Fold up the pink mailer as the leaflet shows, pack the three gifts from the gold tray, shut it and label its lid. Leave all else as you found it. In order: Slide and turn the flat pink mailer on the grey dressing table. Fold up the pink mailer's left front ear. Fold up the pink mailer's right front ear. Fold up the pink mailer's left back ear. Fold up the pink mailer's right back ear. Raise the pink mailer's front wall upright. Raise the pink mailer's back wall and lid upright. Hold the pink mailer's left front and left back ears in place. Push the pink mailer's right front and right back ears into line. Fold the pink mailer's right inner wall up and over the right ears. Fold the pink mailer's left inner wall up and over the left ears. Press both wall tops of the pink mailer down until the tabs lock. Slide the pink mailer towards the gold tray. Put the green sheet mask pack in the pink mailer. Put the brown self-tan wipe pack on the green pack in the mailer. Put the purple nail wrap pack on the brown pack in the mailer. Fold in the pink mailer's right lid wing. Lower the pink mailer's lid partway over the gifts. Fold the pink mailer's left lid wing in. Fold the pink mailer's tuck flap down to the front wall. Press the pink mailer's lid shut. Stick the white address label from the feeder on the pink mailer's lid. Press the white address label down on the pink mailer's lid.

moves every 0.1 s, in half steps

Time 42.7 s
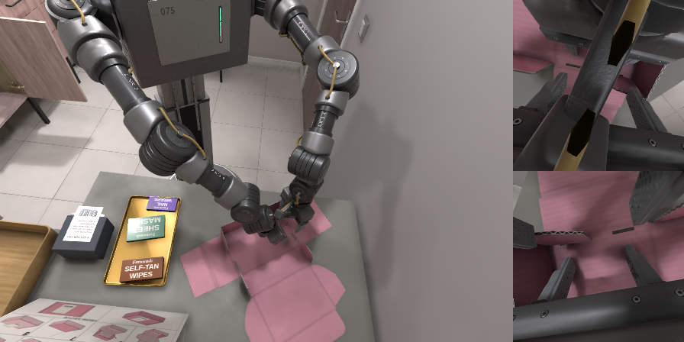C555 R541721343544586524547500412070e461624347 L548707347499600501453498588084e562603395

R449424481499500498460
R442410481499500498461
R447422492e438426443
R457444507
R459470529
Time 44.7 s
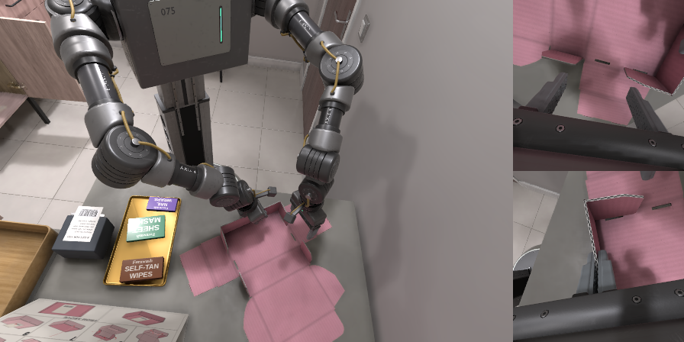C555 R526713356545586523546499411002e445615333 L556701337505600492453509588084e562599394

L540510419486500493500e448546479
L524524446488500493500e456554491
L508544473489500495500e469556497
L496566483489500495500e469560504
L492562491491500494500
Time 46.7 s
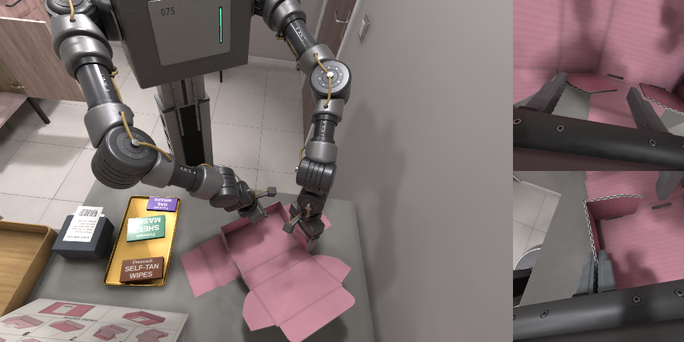C555 R526713356545586524547500412002e445615333 L555707334505599489454512588085e559608394

L474494548526502514500
L474502548522502512500
L474512548517500511500
L479522548512500507500
R502506499501500502521 L482530541507500503492
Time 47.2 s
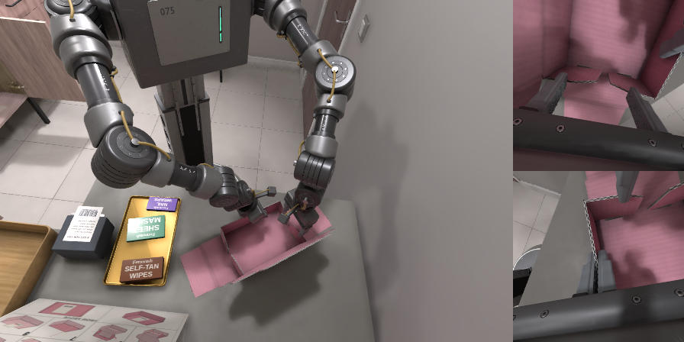C555 R526713356545586523547499412002e445615333 L549705345498600502454498589084e562606395

R503506501 L491528525502500499500
R503506501501502502500 L499522510499500498500
R502500496 L502518506500500500500
R499496498 L500516507500500500500
R499494498
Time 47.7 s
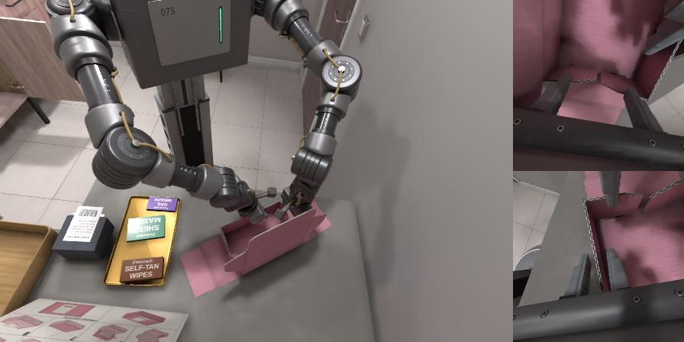C555 R526713356545586523546500411023e445615333 L548707347500600500454500589076e565606397

R499490498
R497456495
R491422489498500501540
R479430476496500505540
R465464461495500511540e485448484
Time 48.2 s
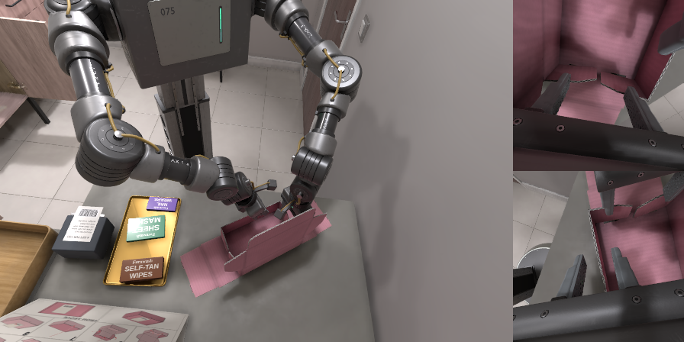C555 R523701354544587522546499411044e442606329 L548707347500600500454500589076e565606397

R442486431492500517540e483450485
R424492404488500525540
R412496393486500526500
R409502392486500526500
R410512397489500524500e473490489
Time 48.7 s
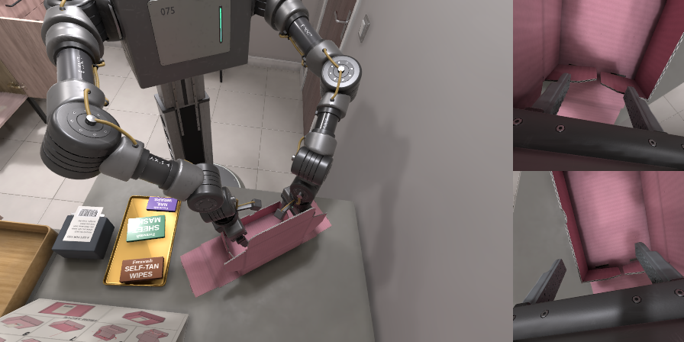C555 R503698331525596512546499411098e435594325 L548707347499600500453500589076e565606397

R417520404490500521500e476502492
R450516442493500512500e488506493
R481508479496500505500e499500498
Re504500499
hold
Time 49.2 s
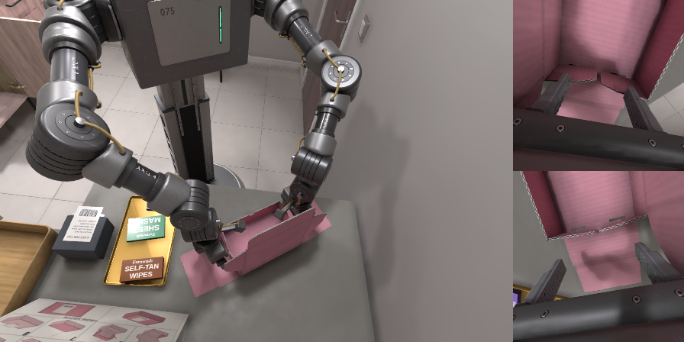C555 R491701318516598508546499411098e432594324 L548707347500600500453500589076e565606397

hold
hold
R503500498
R505502497
R503502498
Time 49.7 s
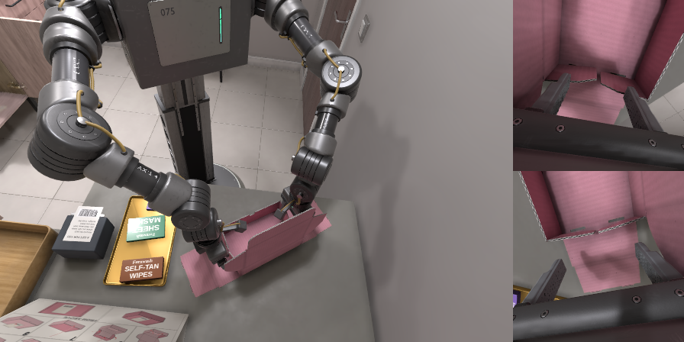C555 R491701317516598507546499411098e432595324 L548707347499600500453500589076e565607397

hold
hold
R506536501501500502500e506540506
R509568503501498502500e515568512
R516564509
R528534513
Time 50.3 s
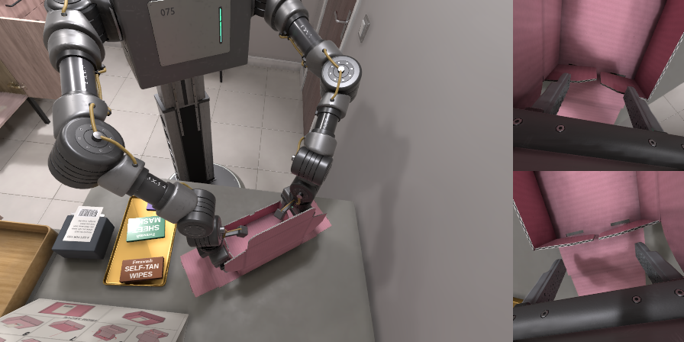C555 R493711318515598508547500412098e435604326 L548707347500600500453500589076e565606397

R544514523
R560504532
R568502537
R570500537
R556500530
